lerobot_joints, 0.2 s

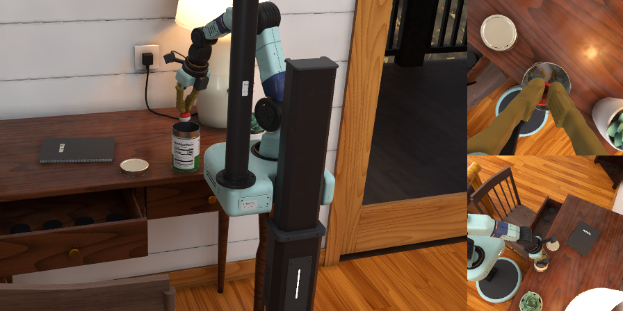R joints -27 12 111 1 38 -1, 353 153 321, 28 15 -95, 46 -89 -1, 4. Torso joints 718. Camera -1291 583 991, 85 -30 -43, -31 -95 5
{"j1.pos": -27.4, "j2.pos": 11.7, "j3.pos": 111.3, "j4.pos": 0.6, "j5.pos": 38.3, "j6.pos": -0.6, "grip.pos": 4, "t1.pos": 717.8}

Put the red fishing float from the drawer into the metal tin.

{"j1.pos": -26.4, "j2.pos": 12.8, "j3.pos": 112.2, "j4.pos": -0.3, "j5.pos": 36.9, "j6.pos": 0.3, "grip.pos": 0, "t1.pos": 717.8}
